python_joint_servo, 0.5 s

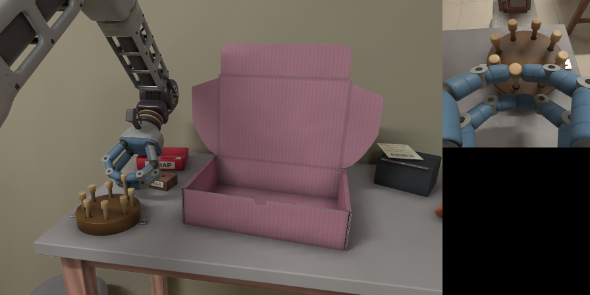R joints 4 47 90 -1 95 -91, 742 -32 832, -78 4 -62, 4 100 1, 8, tips 19 -12 130, 18 12 130, -18 5 130, -18 -6 129. Torso joints 296. Camera 140 -336 1130, 93 17 -31, 18 -98 1
arm.servo_j([0.067, 0.824, 1.563, -0.014, 1.651, -1.592])
arm.gripper.move(0.008)
arm.move_thumb(0.019, -0.012, 0.130)
arm.move_index(0.018, 0.012, 0.130)
arm.move_middle(-0.018, 0.005, 0.130)
arm.move_ring(-0.018, -0.006, 0.129)
torso.move(0.296)

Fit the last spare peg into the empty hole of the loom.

arm.servo_j([0.066, 0.833, 1.564, -0.014, 1.640, -1.592])
arm.gripper.move(0.000)
arm.move_thumb(0.019, -0.006, 0.127)
arm.move_index(0.018, 0.002, 0.124)
arm.move_middle(-0.018, -0.003, 0.124)
arm.move_ring(-0.018, 0.003, 0.124)
